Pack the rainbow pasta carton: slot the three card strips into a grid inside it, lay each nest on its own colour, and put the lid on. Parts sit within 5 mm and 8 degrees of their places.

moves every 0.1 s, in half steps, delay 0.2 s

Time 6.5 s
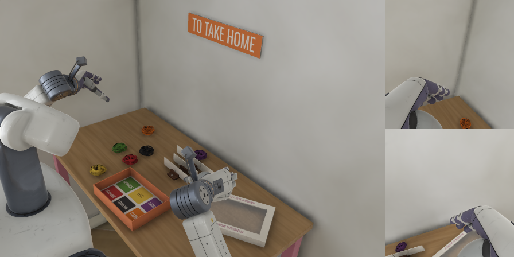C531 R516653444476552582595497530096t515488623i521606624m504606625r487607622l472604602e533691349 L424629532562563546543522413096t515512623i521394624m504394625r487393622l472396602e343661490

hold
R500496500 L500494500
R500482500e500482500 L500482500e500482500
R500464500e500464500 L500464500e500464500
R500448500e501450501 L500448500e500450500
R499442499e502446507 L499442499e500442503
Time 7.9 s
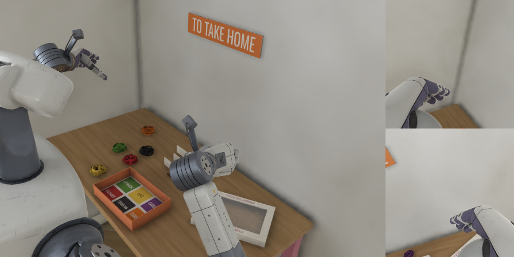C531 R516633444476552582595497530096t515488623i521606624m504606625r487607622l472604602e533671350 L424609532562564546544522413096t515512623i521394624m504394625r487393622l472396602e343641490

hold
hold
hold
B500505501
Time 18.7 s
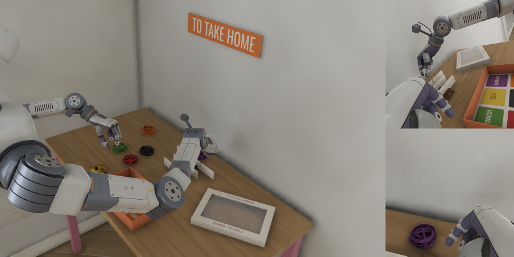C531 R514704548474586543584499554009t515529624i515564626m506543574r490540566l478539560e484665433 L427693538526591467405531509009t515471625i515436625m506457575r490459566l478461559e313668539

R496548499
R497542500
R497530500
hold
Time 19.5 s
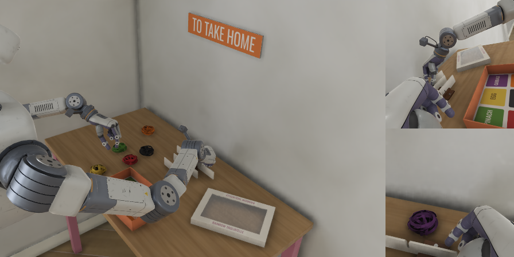C531 R513716547473586543584499554009t515529624i515564626m506543574r490540566l478539560e481669434 L427693538526590467405531509009t515471625i515436625m506457575r490459566l478461559e313668539

Rt500505500i501494500
Rt500504500i501494500
Rt500504500i501494500
Rt500504500i501494499
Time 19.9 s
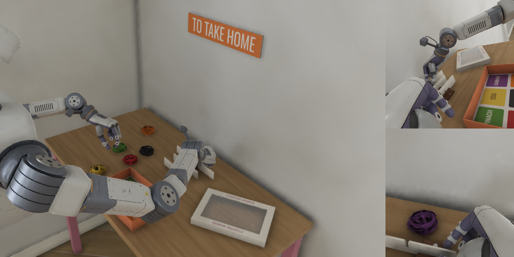C531 R513716547473586543584499554002t515534624i516558626m506543574r490540566l478539560e481669434 L427693538526590466405531509009t515471625i515436625m506457575r490459566l478461559e313668539

Rt500504500i500496499
Rt500501499
Rt500505498i500494498m500500499r500500499l501500499
Rt500507497i501492497m500500497r500500497l501500497
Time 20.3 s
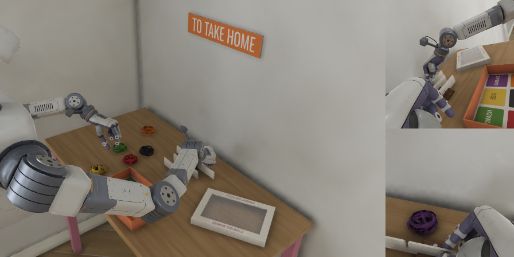C531 R513716547473586543584499554000t515537625i517553626m506543574r490540566l478539560e481669434 L427693538526590467405531509009t515471625i515436625m506457575r490459566l478461559e313668539

hold
Rt501506498m500500497r500500497l501500497
Rm500500497r500500497l501500497
Rm500500497r500500497
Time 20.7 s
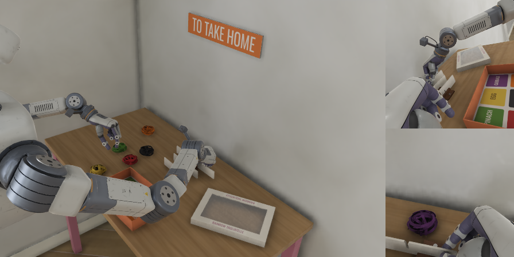C531 R513716547474586543584499554000t515538624i517551625m506543572r490540564l479539557e481669434 L427693538526590467405531509009t515471625i515436625m506457575r490459566l478461559e313668539

hold
R500498500i501494498m500500497r500501498l500501498
R500484500
R500466500
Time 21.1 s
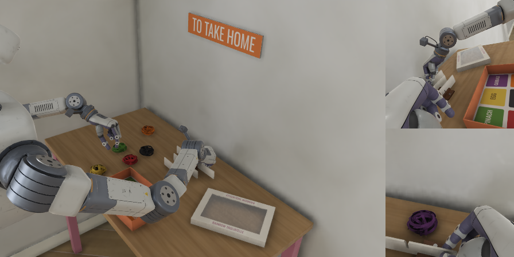C531 R513716547474586543584499554000t515538624i517551625m506544568r490540560l479539554e481669434 L427693538526590467405531509009t515471625i515436625m506457575r490459566l478461559e313668539

R499444499m500501498r499501498l500501499
R493436493e522484485
R470446473500502500500e523502462
R446470449500504500500e516526437
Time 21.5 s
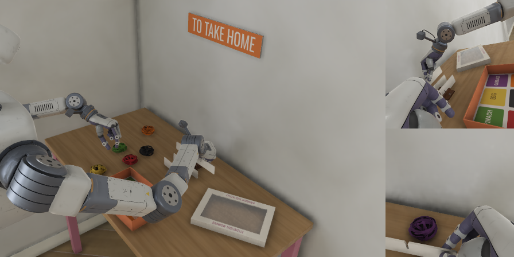C531 R513708547474586543584499554000t515538624i517552625m506544565r490541558l479541553e482668433 L427693538526590466405531509009t515471625i515436625m506457575r490459566l478461559e313668539

R427492429500506500500r500502499e506544422
R419500420500508500500e498546418
R413504417499508501500e493544421
R412506419499506501500e487540427
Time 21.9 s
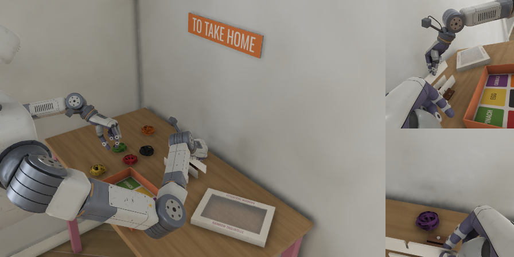C531 R502702537476586544586498551000t515538624i517552625m506545565r490542557l478541552e486672422 L427693538526590466405531509009t515471625i515436625m506457575r490459566l478461559e313668539

R412504419499506501500e486536431
R415506418499506501500e484534434
R413506417499506501500e480532439
R415504418500506500500e475528440
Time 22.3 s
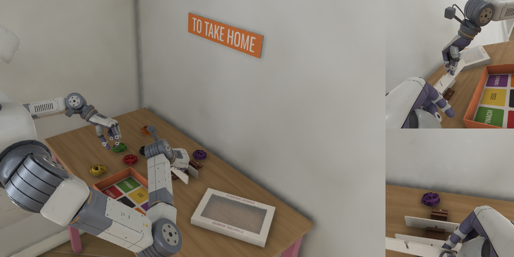C531 R485703521478586545589498546000t515538624i517552625m506545565r490543557l478541552e484679408 L427693538526590466405531509009t515471625i515436625m506457575r490459566l478461559e313668539

R415504418500506500500e473528443
R415506418499506501500e472528448
R418506424499506501500e469526454
R422504428499506501500e469522459
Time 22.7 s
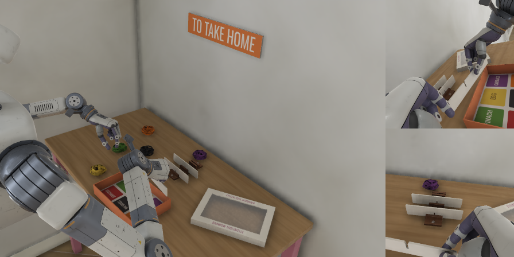C531 R469703505480586546591498542000t515538624i517552625m506545565r490543557l478541552e479685396 L427693538526590466405531509009t515471625i515436625m506457575r490459566l478461559e313668539

R439504443500506500500e473518468
R460502461
R479502481
hold
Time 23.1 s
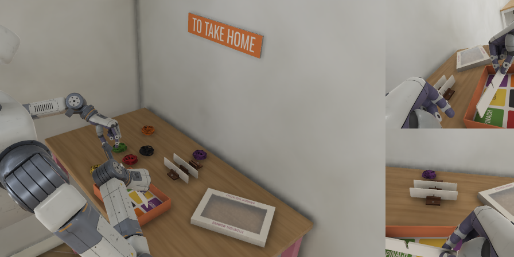C531 R455704492482586547592498538000t515538624i517552625m506545565r490543557l478541552e473690387 L427693538526590467405531509009t515471625i515436625m506457575r490459566l478461559e313668539

R499502499499500501500
hold
hold
R500506503501502499500
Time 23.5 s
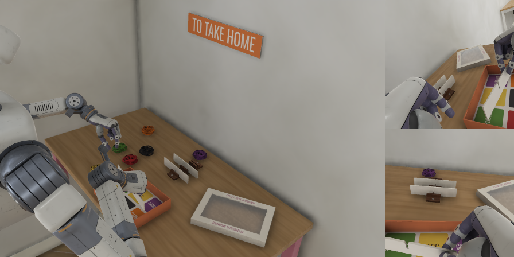C531 R454704490482586547592499538000t515538624i517552625m506545565r490543557l478541552e472691386 L427693538526590466405531509009t515471625i515436625m506457575r490459566l478461559e313668539

R500514503504504498500
R499522501503504500500
R500524500
R501516499
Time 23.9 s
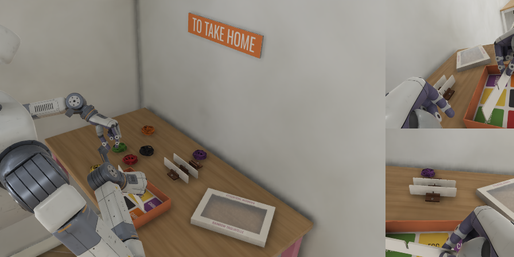C531 R454706491483586549593498537000t515538624i517552625m506545565r490543557l478541552e471691386 L427693538526590466405531509009t515471625i515436625m506457575r490459566l478461559e313668539

hold
R500500500
hold
hold
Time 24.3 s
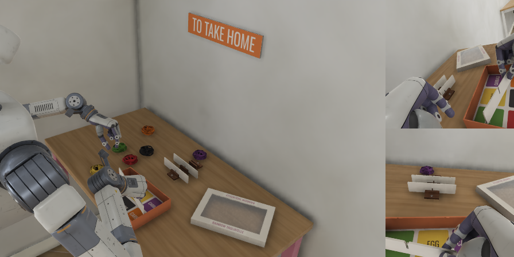C531 R454708490483586549593498536000t515538624i517552625m506545565r490543557l478541552e470692384 L427693538526590467405531509009t515471625i515436625m506457575r490459566l478461559e313668539

R501504501500496500500 L511502499500496503500
R504508501500490500500 L527506500502490504500
R507514504500482500500 L548510500505480507500
R509516502501478501500 L564512501508472509500
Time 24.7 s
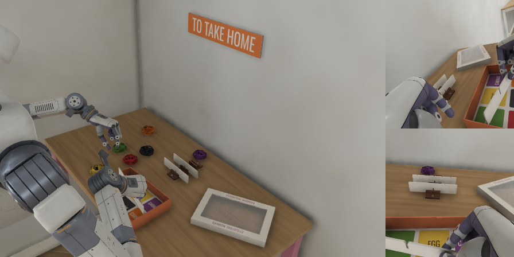C531 R454709491482586548593498538000t515538624i517552625m506545565r490543557l478541552e470692384 L428693538526591467405530507009t515471625i515436625m506457575r490459566l478461559e314668539

R507518504501478501500e527474479 L575514500508466512500
R507518501501478499500e527474481 L581514500508464512500
R506514503501482499500 L584516500509464514500
R504512501500486500500 L584516500509464514500
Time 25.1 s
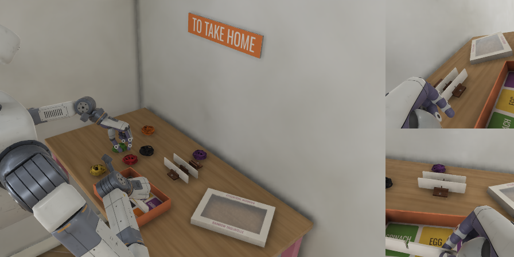C531 R455712491475585546586498550000t515538624i517552625m506545565r490543557l478541552e474688380 L440696538525594476403523490009t515471625i515436625m506457575r490459566l478461559e323671540

R501510501 L584516500509462514500
R499510501 L584516500509462514500
R497510503 L582516501511462512500
R497508503 L585516501511462512500
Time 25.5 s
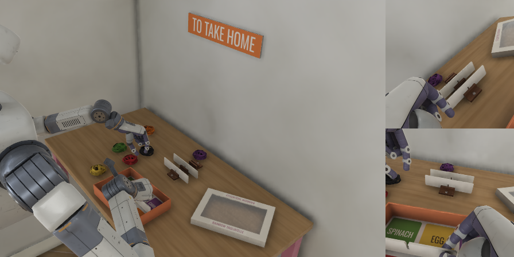C531 R455714492472586544582497557000t515538624i517552625m506545565r490543557l478541552e477685378 L457700538521597487407515468009t515471625i515436625m506457575r490459566l478461559e342678538

R499508501 L585518501509464514500
R500506500 L584518500509464514500
R501506499 L581516500509464514500
R501506499 L574514499509468511500
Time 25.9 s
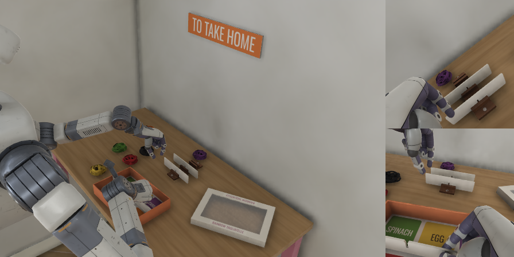C531 R455716492472585544582497557000t515538624i517552625m506545565r490543557l478541552e477686378 L473703539514599497416510446009t515471625i515436625m506457575r490459566l478461559e363682532

L557512500506476508500
L538510502505482507500
L520506502
hold
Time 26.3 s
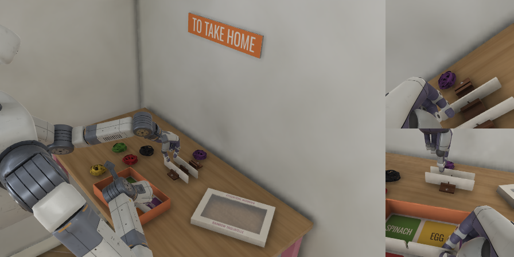C531 R455717492472585544582497557000t515538624i517552625m506545565r490543557l478541552e476686378 L486706539507600503428507431009t515471625i515436625m506457575r490459566l478461559e383680525

hold
hold
L499510501
L499522501
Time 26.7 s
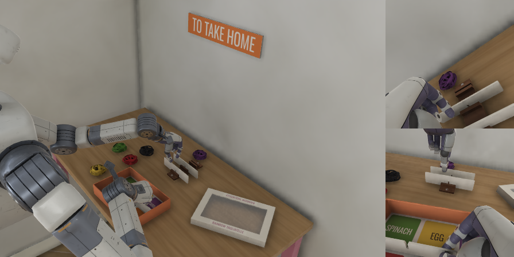C531 R455717492472585544582497557000t515538624i517552625m506545565r490543557l478541552e476686378 L488706539506600505430507429009t515471625i515436625m506457575r490459566l478461559e386678524

L499534501
L500536500
L500532500
L500528500
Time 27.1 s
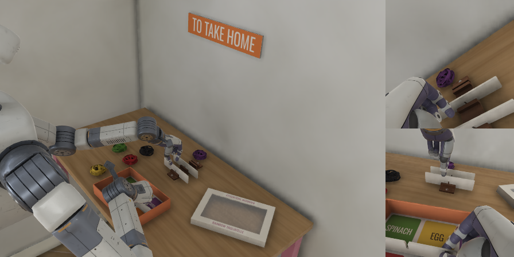C531 R455717492472585544582497557000t515538624i517552625m506545565r490543557l478541552e476686378 L487710540506600504430507429009t515471625i515436625m506457575r490459566l478461559e385680523

L499518499
hold
hold
Lt500494500i500504500
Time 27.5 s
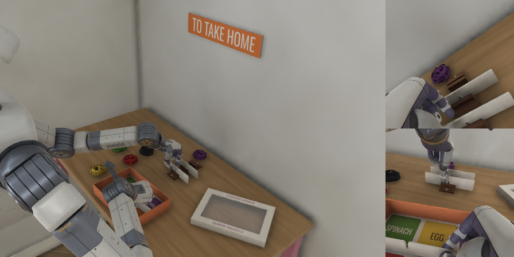C531 R455717492472585544582497557000t515538624i517552625m506545565r490543557l478541552e476686378 L487715539506600504430507429009t515471625i515436625m506457575r490459566l478461559e385681522

hold
Lt500494500i501505500
Lt500495500i501505500m500499500
Lt500495500i501505500
Lt500495500i500505500
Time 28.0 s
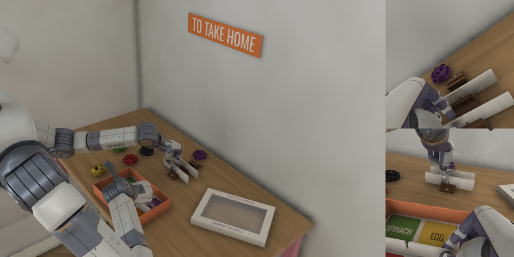C531 R455717492472585544582497557000t515538624i517552625m506545565r490543557l478541552e476686378 L487715539506600505430507429002t515465625i516440625m506457574r490459566l478461559e384681522

Lt500495500i500505500
Lt500499500
Lt500495498i501504498m500500499
Lt500491497i501507497m500500497r500500497l501499498
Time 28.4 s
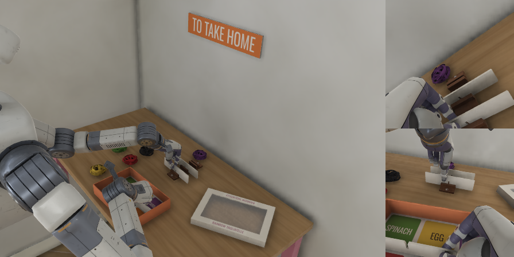C531 R455717492472585544582497557000t515538624i517552625m506545565r490543557l478541552e476686378 L487715539506600505430507429000t515460625i516445626m506456574r490459566l478461559e384681522

hold
Lt501491497i501508497m500500497r500500497l501500497
Lm500500497r500500497l500500498
Lm500500497l500500498
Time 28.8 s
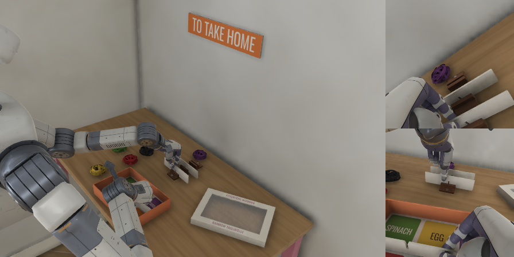C531 R455717492472585544582497557000t515538624i517552625m506545565r490543557l478541552e476686378 L487715539506600505430507429000t515459625i516446625m506456572r490459564l479460558e384681522

Li501508498m500500497r500500497l500500498
hold
L501490501m500500497r500499497l500499498
L501474501
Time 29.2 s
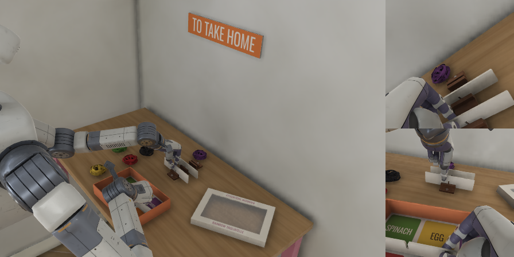C531 R455717492472585544582497557000t515538624i517552625m506545565r490543557l478541552e476686378 L487715539506600505430507429000t515459624i516446626m506456568r490460560l479460555e384681522

L500450500
L497434497500502500500
L490436493500510500500m500500499r500499499l500499499
L477460487500524500500e475492528
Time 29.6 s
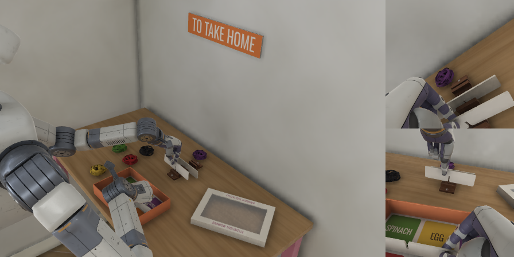C531 R455717492472585544582497557000t515538624i517552625m506545565r490543557l478541552e476686378 L487709539506600505430507429000t515459624i516446626m506456566r490459558l478459553e385680522

L464486481500534500500
L458498478500540500500
L458500475499542501500
L458500475499542501500
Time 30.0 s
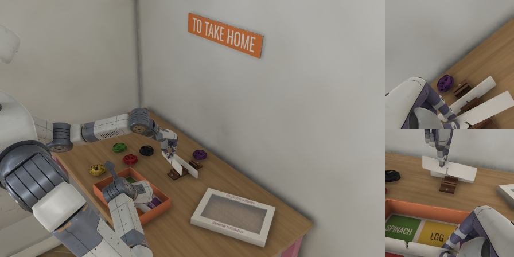C531 R455717492472585544582497557000t515538624i517552625m506545565r490543557l478541552e476686378 L482702536507600504419508442000t515459624i516446626m506456565r490458557l478458552e381679527

L458502475499542501500
L459500477500542500500
L459500477499542499500
L458500475499542499500
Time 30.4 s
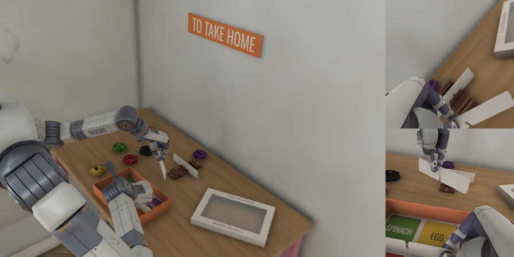C531 R455717492472585544582497557000t515538624i517552625m506545565r490543557l478541552e476686378 L474702532507600502406507468000t515459624i516446626m506456565r490458557l478458552e370680532

L458500475500542500500
L459500477500542500500
L458502475499542501500
L458502475499542501500
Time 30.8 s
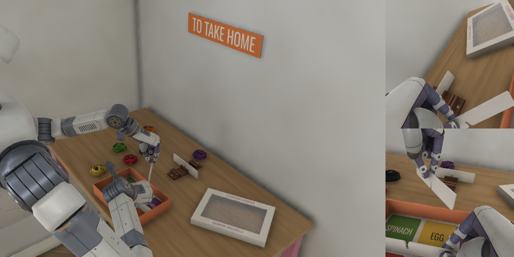C531 R455717492472585544582497557000t515538624i517552625m506545565r490543557l478541552e476686378 L466702527507600500400507496000t515459624i516446626m506456565r490458557l478458552e361679536

L458502475499542501500
L459500477499542499500
L460500475499542499500
L460502472500540500500
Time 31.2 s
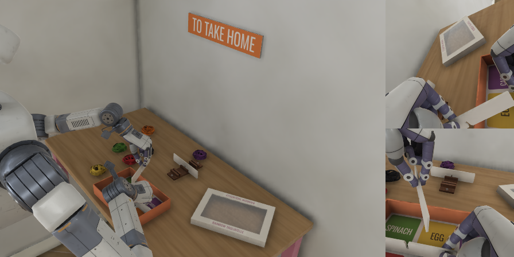C531 R455717492472585544582497557000t515538624i517552625m506545565r490543557l478541552e476686378 L457702522507600498403507525000t515459624i516446626m506456565r490458557l478458552e353676540

L461504463499534501500
L465510450499524501500
L470512446499512501500
L479512449
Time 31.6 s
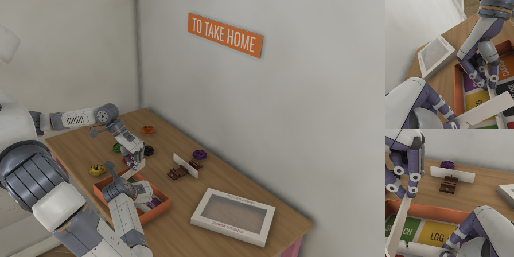C531 R455717492472585544582497557000t515538624i517552625m506545565r490543557l478541552e476686378 L449702515506600496413508548000t515459624i516446626m506456565r490458557l478458552e348674542

L487508464
L495504482
hold
L500500500
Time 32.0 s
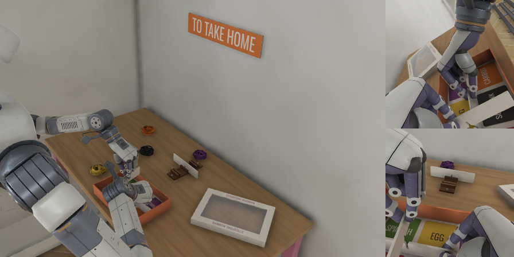C531 R455717492472585544582497557000t515538624i517552625m506545565r490543557l478541552e476686378 L445704507506600496414507551000t515459624i516446626m506456565r490458557l478458552e346676540

hold
hold
L501502501
L501504501497500500500
L501506501
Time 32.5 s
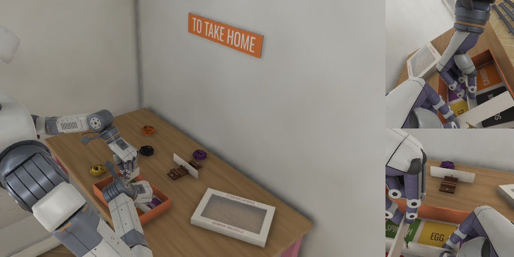C531 R455717492472585544582497557000t515538624i517552625m506545565r490543557l478541552e476686378 L445704507506600495414507551000t515459624i516446626m506456565r490458557l478458552e346677540

Rt499506498 L501508501
L501510501500504500500
L501508499500510500500
L501504499500516500500
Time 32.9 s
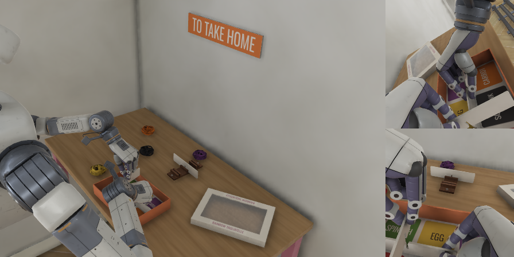C531 R455717492472585544582497557000t515538624i517552625m506545565r490543557l478541552e476686378 L446706507506600494414508551000t515459624i516446626m506456565r490458557l478458552e346677540

L503504497500522500500
L503506500500522500500
L503508500500516500500
L501512501500508500500
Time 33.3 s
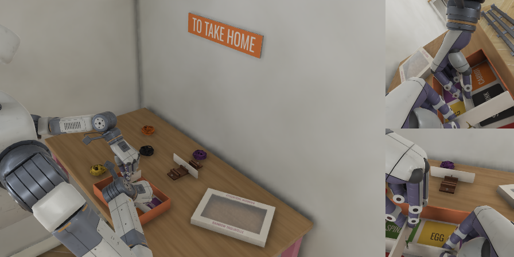C531 R455717492472585544582497557000t514538624i517552625m506545565r490543557l478541552e476686378 L446707506505600493421508561000t515459624i516446626m506456565r490458557l478458552e347677540

L501518499
L500514500
hold
L500500500t502493498i502509497
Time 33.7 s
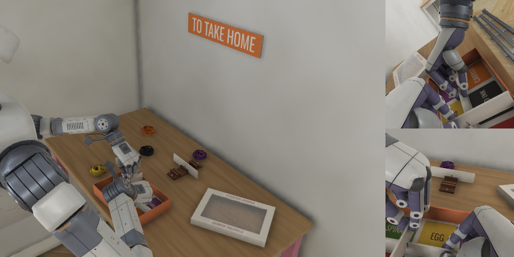C531 R455717492472585544582497557000t514538624i517552625m506545565r490543557l478541552e476686378 L446710506504600493424508565000t515459624i516446626m506456565r490458557l478458552e349677540

hold
hold
Lt501489497i501510496m500499499
Rt501506498 L500500500499500499500i501511495r499499499
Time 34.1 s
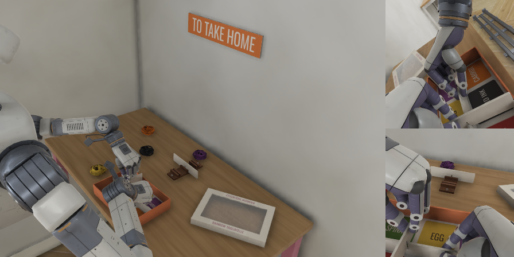C531 R455717492472585544582497557000t514538624i517552625m506545565r490543557l478541552e476686378 L446710506504600493424508565000t516460625i517446626m506456565r490458557l478458552e348677540

L499502501497500497500t501488496m500499499l500500499
L500502503497500497500i502510496m500500499
L499502501497500497500
hold
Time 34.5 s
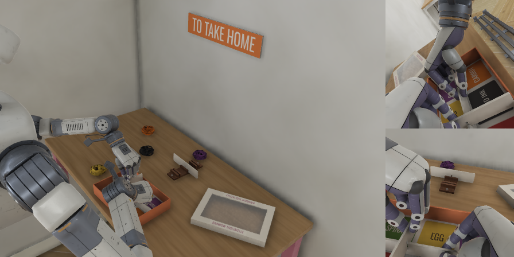C531 R455717492472585544582497557000t515538624i517552625m506545565r490543557l478541552e476686378 L446710506506600492424509565000t515459625i516446625m506455564r490457557l478458551e348677539

L499500501497502497500
L499500501
L499502501497500497500
L499502501
